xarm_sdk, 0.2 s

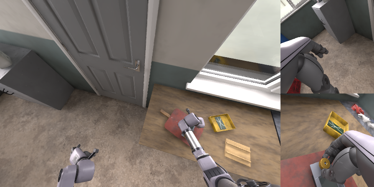R 288 -494 56, 1 -1 -100, -21 -98 0, 19, tips 10 30 123, 22 65 126, 5 62 125, -12 43 56, -28 40 51. L 294 325 179, 13 2 -99, -61 -79 -9, 96, tips 15 12 123, 26 -105 124, 5 -106 125, -16 -106 122, -40 -102 103. Base. Head -15 63. Camera 221 -16 952, 44 -12 -89, -26 -97 0
right.set_servo_cartesian([288.3, -494.5, 55.7, 179.8, -0.5, -12.0])
right.set_gripper_position(166)
right.move_thumb(10.5, 29.8, 123.5)
right.move_index(22.1, 65.2, 125.9)
right.move_middle(5.0, 61.9, 125.0)
right.move_ring(-11.8, 43.0, 56.0)
right.move_little(-27.8, 40.3, 51.0)
left.set_servo_cartesian([293.6, 324.8, 178.9, -174.9, -5.1, -38.4])
left.set_gripper_position(850)
left.move_thumb(15.0, 12.0, 123.1)
left.move_index(25.9, -105.4, 124.4)
left.move_middle(5.0, -106.2, 125.3)
left.move_ring(-16.1, -106.4, 121.7)
left.move_little(-39.7, -102.0, 103.2)
base.move(0.0, 0.0, 0.0)
head.move(-14.9, 62.9)

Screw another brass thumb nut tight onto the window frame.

right.set_servo_cartesian([288.2, -494.5, 57.1, 179.7, -0.2, -12.3])
right.set_gripper_position(161)
right.move_thumb(11.3, 30.4, 123.2)
right.move_index(22.0, 65.6, 125.9)
right.move_middle(5.0, 61.3, 124.5)
right.move_ring(-11.6, 42.6, 56.0)
right.move_little(-27.6, 40.4, 51.0)
left.set_servo_cartesian([293.7, 325.0, 179.0, -174.8, -5.1, -38.5])
base.move(-0.1, -0.1, 0.0)
